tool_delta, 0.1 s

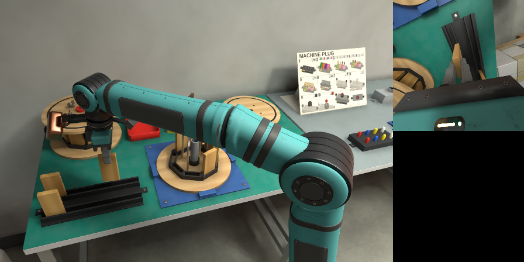R -245 575 619, 0 100 0, 20 0 -98, 13. Camera 728, 3 60 80, 100 -5 0

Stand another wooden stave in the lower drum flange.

R569499494500500508487
